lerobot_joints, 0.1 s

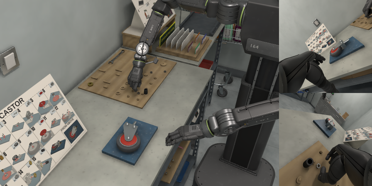R joints 82 104 -131 96 -37 12 108, 295 -538 38, -1 -1 -100, 98 19 -1, 12, tips 14 22 90, 14 57 92, 5 36 63, -8 33 55, -18 32 50. L joints 74 1 -102 55 103 -18 -24, 588 -168 117, 12 -27 -96, -41 87 -29, 81, tips 13 10 103, 18 -89 104, 3 -90 105, -11 -90 102, -24 -88 86. Torso joints 836. Base. Camera 1316 101 938, -68 -41 -61, -52 85 0
{"right_j1.pos": 82.3, "right_j2.pos": 104.5, "right_j3.pos": -130.6, "right_j4.pos": 96.3, "right_j5.pos": -36.9, "right_j6.pos": 12.3, "right_j7.pos": 108.4, "right_grip.pos": 15, "right_thumb_x.pos": 14.4, "right_thumb_y.pos": 21.6, "right_thumb_z.pos": 90.3, "right_index_x.pos": 14.2, "right_index_y.pos": 57.1, "right_index_z.pos": 91.5, "right_middle_x.pos": 5.3, "right_middle_y.pos": 36.3, "right_middle_z.pos": 62.6, "right_ring_x.pos": -8.1, "right_ring_y.pos": 33.4, "right_ring_z.pos": 55.0, "right_little_x.pos": -18.1, "right_little_y.pos": 32.5, "right_little_z.pos": 49.9, "left_j1.pos": 74.0, "left_j2.pos": 0.8, "left_j3.pos": -101.8, "left_j4.pos": 55.3, "left_j5.pos": 103.2, "left_j6.pos": -18.4, "left_j7.pos": -23.5, "left_grip.pos": 100, "left_thumb_x.pos": 12.6, "left_thumb_y.pos": 10.4, "left_thumb_z.pos": 103.3, "left_index_x.pos": 17.7, "left_index_y.pos": -89.1, "left_index_z.pos": 104.2, "left_middle_x.pos": 3.3, "left_middle_y.pos": -89.6, "left_middle_z.pos": 105.2, "left_ring_x.pos": -10.5, "left_ring_y.pos": -90.1, "left_ring_z.pos": 102.1, "left_little_x.pos": -23.7, "left_little_y.pos": -87.9, "left_little_z.pos": 85.7, "t1.pos": 835.5, "forward.pos": 0.0, "left.pos": 0.0, "turn_left.pos": 0.0}

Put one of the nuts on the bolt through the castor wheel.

{"right_j1.pos": 89.3, "right_j2.pos": 104.3, "right_j3.pos": -136.0, "right_j4.pos": 93.4, "right_j5.pos": -32.8, "right_j6.pos": 18.3, "right_j7.pos": 98.5, "right_grip.pos": 16, "right_thumb_x.pos": 14.4, "right_thumb_y.pos": 21.4, "right_thumb_z.pos": 90.3, "right_index_x.pos": 14.0, "right_index_y.pos": 57.1, "right_index_z.pos": 91.4, "right_middle_x.pos": 5.3, "right_middle_y.pos": 36.7, "right_middle_z.pos": 62.4, "right_ring_x.pos": -8.1, "right_ring_y.pos": 33.4, "right_ring_z.pos": 55.1, "right_little_x.pos": -18.0, "right_little_y.pos": 32.5, "right_little_z.pos": 50.0, "left_j1.pos": 74.0, "left_j2.pos": 0.8, "left_j3.pos": -101.8, "left_j4.pos": 55.3, "left_j5.pos": 103.2, "left_j6.pos": -18.4, "left_j7.pos": -23.5, "left_grip.pos": 100, "left_thumb_x.pos": 12.6, "left_thumb_y.pos": 10.4, "left_thumb_z.pos": 103.3, "left_index_x.pos": 17.7, "left_index_y.pos": -89.1, "left_index_z.pos": 104.2, "left_middle_x.pos": 3.3, "left_middle_y.pos": -89.6, "left_middle_z.pos": 105.2, "left_ring_x.pos": -10.5, "left_ring_y.pos": -90.1, "left_ring_z.pos": 102.1, "left_little_x.pos": -23.7, "left_little_y.pos": -87.9, "left_little_z.pos": 85.7, "t1.pos": 835.4, "forward.pos": 0.1, "left.pos": 0.1, "turn_left.pos": 0.0}
